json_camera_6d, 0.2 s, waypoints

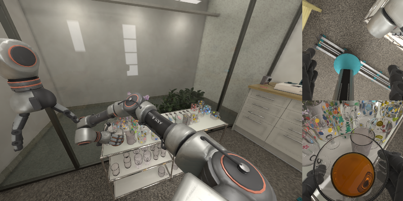R -255 262 728, 41 31 86, 84 23 -49, 95, tips 0 -58 145, 23 53 146, 0 54 146, -23 53 147. L -351 100 352, 0 91 42, 66 -32 68, 126, tips 0 76 145, 23 -74 147, 0 -74 147, -23 -74 147. Base. Camera 1357, 0 -91 -42
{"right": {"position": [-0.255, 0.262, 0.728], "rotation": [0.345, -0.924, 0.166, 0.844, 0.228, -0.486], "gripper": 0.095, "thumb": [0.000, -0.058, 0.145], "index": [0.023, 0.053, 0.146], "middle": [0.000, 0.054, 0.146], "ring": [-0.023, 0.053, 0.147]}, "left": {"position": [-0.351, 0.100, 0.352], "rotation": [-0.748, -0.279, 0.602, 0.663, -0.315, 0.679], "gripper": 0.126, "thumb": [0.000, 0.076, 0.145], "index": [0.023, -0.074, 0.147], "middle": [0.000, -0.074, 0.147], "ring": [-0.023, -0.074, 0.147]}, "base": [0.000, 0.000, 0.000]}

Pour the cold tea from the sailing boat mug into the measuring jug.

{"right": {"position": [-0.234, 0.223, 0.700], "rotation": [0.355, -0.920, 0.169, 0.834, 0.230, -0.501], "gripper": 0.080, "thumb": [0.000, -0.022, 0.142], "index": [0.023, 0.032, 0.146], "middle": [0.000, 0.032, 0.145], "ring": [-0.023, 0.031, 0.146]}, "left": {"position": [-0.350, 0.100, 0.351], "rotation": [-0.748, -0.280, 0.601, 0.663, -0.315, 0.679], "gripper": 0.126, "thumb": [0.000, 0.076, 0.145], "index": [0.023, -0.074, 0.147], "middle": [0.000, -0.074, 0.147], "ring": [-0.023, -0.074, 0.147]}, "base": [0.000, 0.000, 0.000]}
